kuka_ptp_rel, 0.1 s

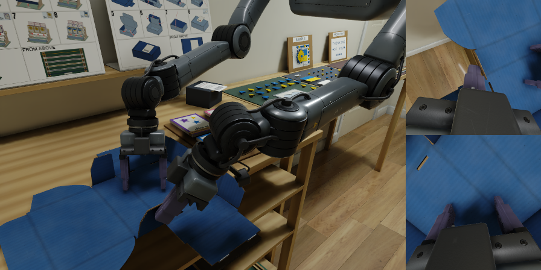R joints 41 -12 -1 41 -13 -71 -36, 659 -40 18, 16 25 -95, 84 -55 0, 74. L joints 34 -6 5 56 -27 -61 -6, 699 114 54, 44 -33 -84, -51 -86 6, 0. Torso joints 558. Base. Camera 913 476 423, -57 -69 -44, -78 62 3

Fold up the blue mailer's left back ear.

R: PTP_REL {A1 0.05, A2 0.00, A3 0.01, A4 -0.08, A5 0.01, A6 0.03, A7 -0.01}
R: GRIP(74.1)
L: PTP_REL {A1 1.08, A2 -0.02, A3 -2.19, A4 -1.76, A5 0.11, A6 0.68, A7 -1.43}
L: GRIP(0.9)
